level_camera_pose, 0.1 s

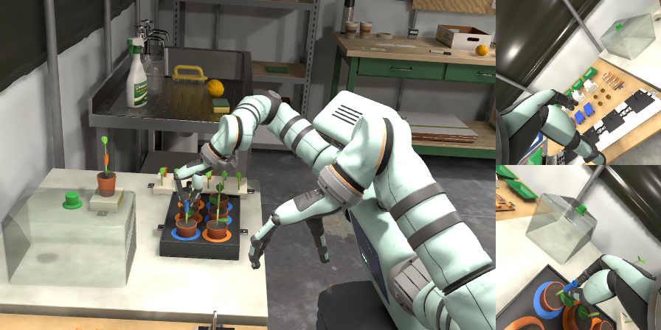R -101 597 1137, -2 100 -7, -100 -2 4, 0, tips 13 33 104, 14 43 105, 5 38 53. L 89 427 668, 0 100 0, 99 0 13, 81, tips 13 10 103, 18 -89 104, 3 -90 105. Base. Camera 704, 3 40 92, 100 -7 0
R475649534498600493400498504000t500500500i500500500m500500500 L522607417500600500599500513081t500500500i500500500m500500500 B500500500

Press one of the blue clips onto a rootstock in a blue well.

R475649534498600494400498504000t505526486i506473484m500500501
